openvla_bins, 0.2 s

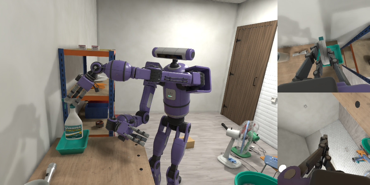R 31 268 932, 83 25 -49, 27 59 76, 0. L -404 43 994, -64 76 8, -20 -27 94, 24. Camera 1529, 5 -96 -26

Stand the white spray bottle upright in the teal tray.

128 128 128 128 128 128 0 127 139 131 128 128 128 0
